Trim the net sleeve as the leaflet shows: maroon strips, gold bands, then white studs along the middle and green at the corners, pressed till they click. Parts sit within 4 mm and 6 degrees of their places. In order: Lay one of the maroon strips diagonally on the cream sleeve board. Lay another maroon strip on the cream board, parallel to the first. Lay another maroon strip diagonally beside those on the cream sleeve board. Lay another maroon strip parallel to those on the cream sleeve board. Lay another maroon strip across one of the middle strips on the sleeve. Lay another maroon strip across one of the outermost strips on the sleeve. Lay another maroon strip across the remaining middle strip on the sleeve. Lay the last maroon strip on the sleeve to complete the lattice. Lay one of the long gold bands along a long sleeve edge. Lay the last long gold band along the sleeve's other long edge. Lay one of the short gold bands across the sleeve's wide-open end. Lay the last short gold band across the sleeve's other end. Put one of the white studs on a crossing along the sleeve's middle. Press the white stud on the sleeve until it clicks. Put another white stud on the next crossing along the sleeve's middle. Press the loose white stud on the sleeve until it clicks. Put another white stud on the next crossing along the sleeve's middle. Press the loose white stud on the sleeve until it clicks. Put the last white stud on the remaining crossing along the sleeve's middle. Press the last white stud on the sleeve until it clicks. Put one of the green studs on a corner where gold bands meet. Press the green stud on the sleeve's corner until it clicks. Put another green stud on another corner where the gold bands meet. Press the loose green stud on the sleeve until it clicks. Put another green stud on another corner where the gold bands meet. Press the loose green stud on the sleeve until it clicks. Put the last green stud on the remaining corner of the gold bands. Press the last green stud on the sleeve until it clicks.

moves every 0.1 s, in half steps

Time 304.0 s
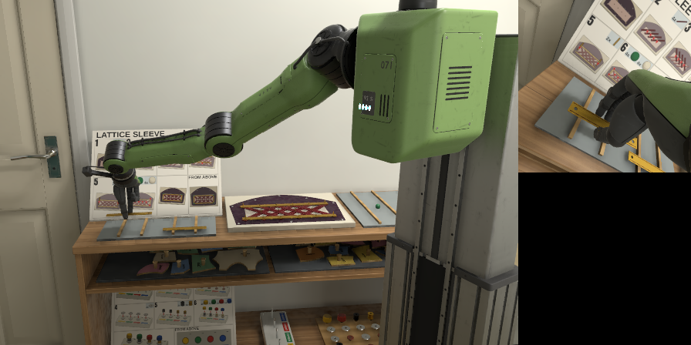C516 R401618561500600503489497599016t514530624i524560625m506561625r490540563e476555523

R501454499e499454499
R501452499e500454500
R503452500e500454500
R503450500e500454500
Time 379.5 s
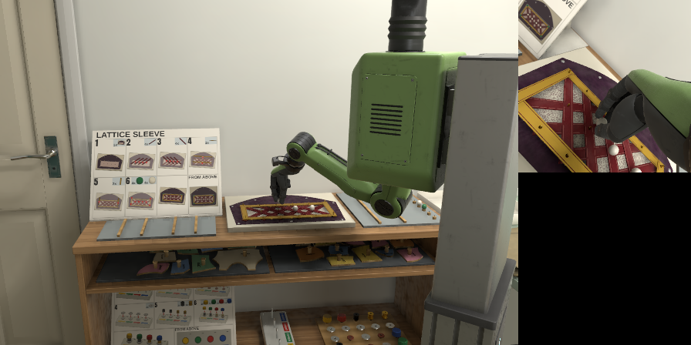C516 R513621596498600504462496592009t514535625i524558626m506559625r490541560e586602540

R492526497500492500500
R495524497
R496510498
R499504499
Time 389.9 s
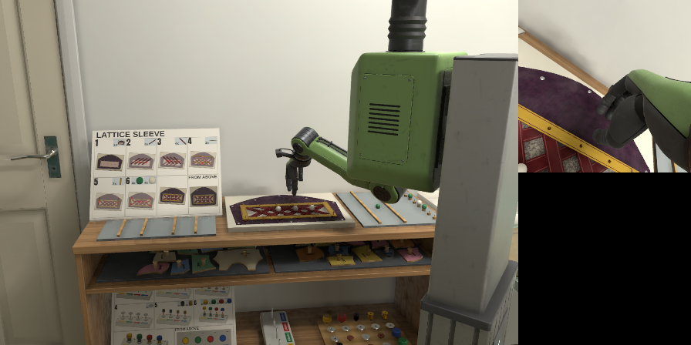C516 R528621620500600505491495599024t515527624i524566625m506566625r490540566e588595551

R504500502 B500500445
R503500500500500500500 B500500437
B500500430
B500500424
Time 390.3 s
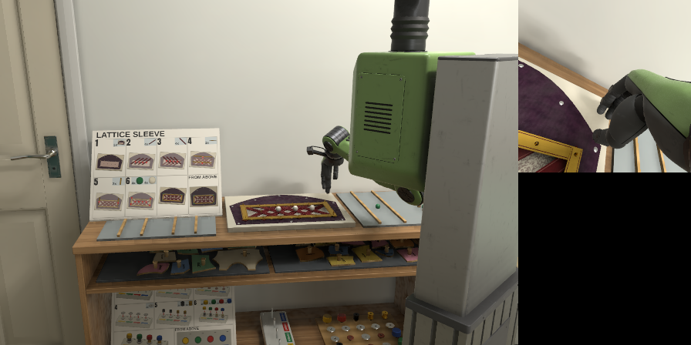C516 R560621626501600505510495599024t515527624i524566625m506566625r490540566e604595547

B500500420
B500500420
R501498499500502500500 B500500421
B500500425
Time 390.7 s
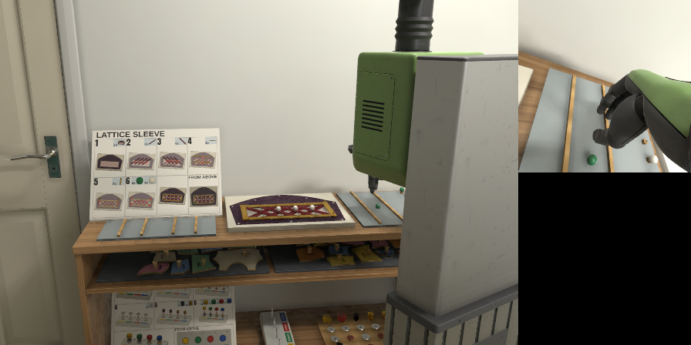C516 R599621624501600504533496594024t515527624i524566625m506566625r490540566e624595538

R500498500500500500500 B500500430
B500500438
B500500447
R499500501 B500500459
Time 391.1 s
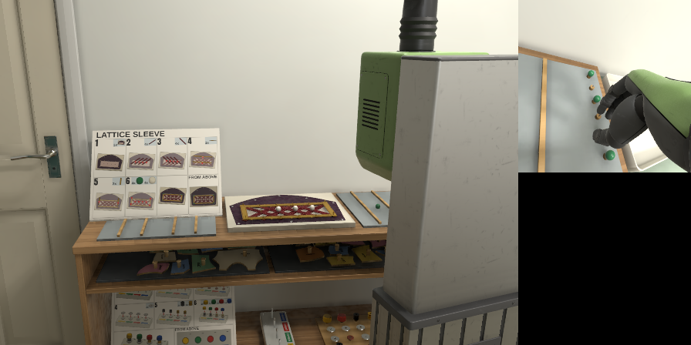C516 R628621617502600504549496587024t515527624i524566625m506566625r490540566e638595527

B500500471
B500500484
R497500500
hold
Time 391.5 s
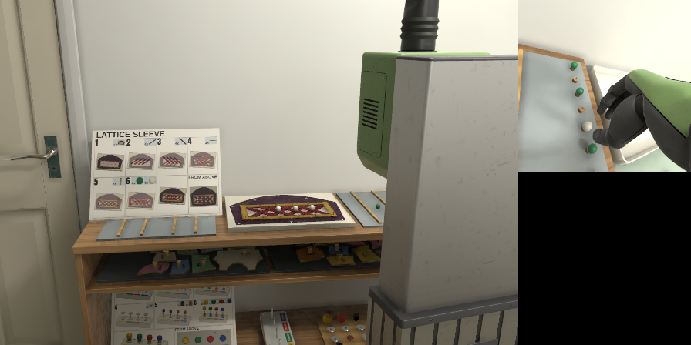C516 R634621615502600504552496585024t515527624i524566625m506566625r490540566e642595524

hold
hold
hold
R497508505500496500500
R494516508500494500500
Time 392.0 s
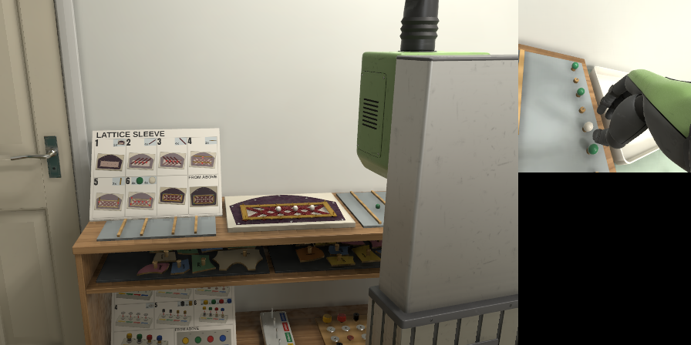C516 R633622616502600504551496586024t515527624i524566625m506566625r490540566e641595524

R494522508500494500500
R497524505500494500500
R499526501
R500528500500496500500
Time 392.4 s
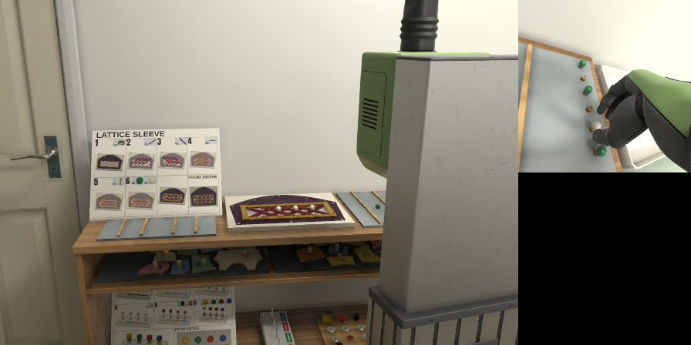C516 R633627617502600504548496588024t515527624i524566625m506566625r490540566e640596523

R500524500500496500500
R500516500
R500508500
R500504500
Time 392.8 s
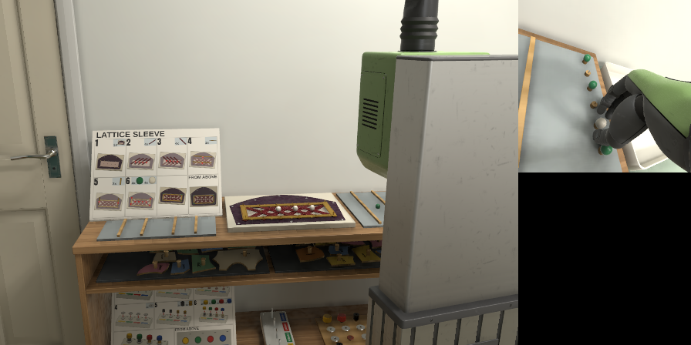C516 R633630617502600504546496589024t515527624i524566625m506566625r490540566e640597522

hold
hold
Rt500504500i500496500m500496500
Rt500505500i500495500m500495500
Rt500505500m500495500
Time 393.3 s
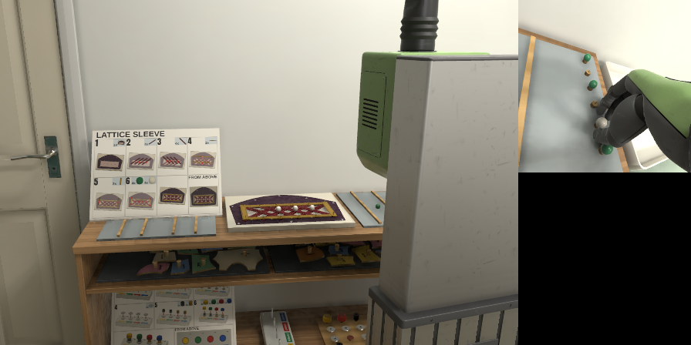C516 R633631617502600504546496589019t515530624i524563625m506563625r490540566e640597522

Rt500505500i500495500m500495500
Rt500504500i500495500m500495500
Rt500504500i500495500m500495500
Rt500499500i500495500m500499500
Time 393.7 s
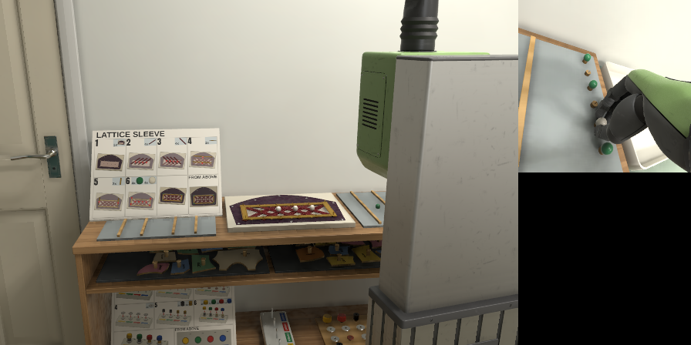C516 R633630617502600504546496589010t515533625i524558626m506558626r490540566e640597522

Rt500503499i500499499m500498499
Rt501506498i499499499r500500498
R499502499t501507498i499499499m500497499r500500497
Ri499498500
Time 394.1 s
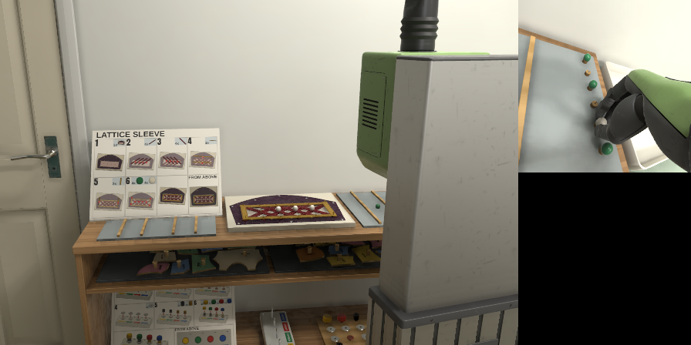C516 R633631617502600504546496589009t515534624i524558625m506558626r490540564e640597522

Ri500497499r500500497
Rt500505499r500501498
hold
hold
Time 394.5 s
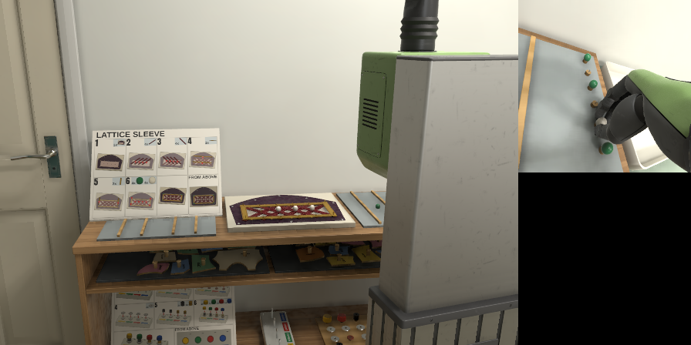C516 R633631617502600504546496589009t515534624i524557625m506558626r490541561e640597522

R499496501
R499492501
R499484501
R499478499501500499500
